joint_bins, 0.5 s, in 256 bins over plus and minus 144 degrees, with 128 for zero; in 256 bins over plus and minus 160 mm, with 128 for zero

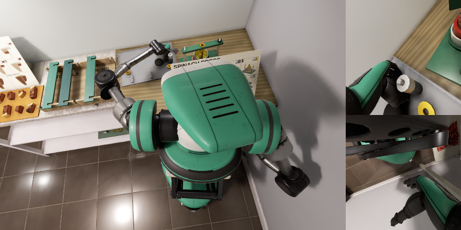R joints -41 34 -21 141 1 -110 1, 37 -255 725, -67 -58 -46, 40 23 -89, 96, tips 15 -12 123, 21 106 124, 4 106 125, -13 107 122, -28 104 102. L joints 88 47 -92 89 59 -51 42, 626 184 863, 0 0 -100, -98 18 0, 9, tips 17 -29 106, 18 -64 107, 6 -44 72, -10 -41 64, -21 -39 58. Torso joints 235. Base. Camera -177 43 1778, 39 9 -91, 4 -100 -8

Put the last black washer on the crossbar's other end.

128 128 128 128 128 128 128 255 128 128 128 128 128 128 128 128 128 128 128 128 128 128 128 129 128 129 129 129 127 128 0 128 128 128 129 130 127 128 128 124 128 128 124 128 127 125 128 128 128 128
